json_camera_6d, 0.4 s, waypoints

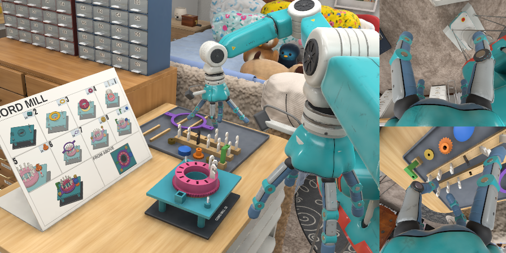R 86 -16 1244, 9 92 39, 34 -39 85, 26, tips 0 -20 124, 92 0 112, 0 19 123, -92 0 112. L 160 114 546, -5 90 44, -9 -45 89, 126, tips 0 73 123, 73 0 123, 0 -73 123, -73 0 123. Base. Camera 1380, 5 -90 -44
{"right": {"position": [0.086, -0.016, 1.244], "rotation": [-0.936, -0.061, 0.348, 0.342, -0.394, 0.853], "gripper": 0.026, "thumb": [0.000, -0.020, 0.124], "index": [0.092, 0.000, 0.112], "middle": [0.000, 0.019, 0.123], "ring": [-0.092, 0.000, 0.112]}, "left": {"position": [0.160, 0.114, 0.546], "rotation": [-0.995, -0.007, -0.103, -0.089, -0.446, 0.891], "gripper": 0.126, "thumb": [0.000, 0.073, 0.123], "index": [0.073, 0.000, 0.123], "middle": [0.000, -0.073, 0.123], "ring": [-0.073, 0.000, 0.123]}, "base": [0.000, 0.000, 0.000]}

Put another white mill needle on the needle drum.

{"right": {"position": [0.091, -0.013, 1.299], "rotation": [-0.837, -0.144, 0.528, 0.542, -0.349, 0.765], "gripper": 0.026, "thumb": [0.000, -0.020, 0.123], "index": [0.094, 0.000, 0.111], "middle": [0.000, 0.019, 0.123], "ring": [-0.096, 0.000, 0.108]}, "left": {"position": [0.159, 0.114, 0.546], "rotation": [-0.995, -0.008, -0.103, -0.089, -0.445, 0.891], "gripper": 0.126, "thumb": [0.000, 0.073, 0.123], "index": [0.073, 0.000, 0.123], "middle": [0.000, -0.073, 0.123], "ring": [-0.073, 0.000, 0.123]}, "base": [0.000, 0.000, -0.001]}
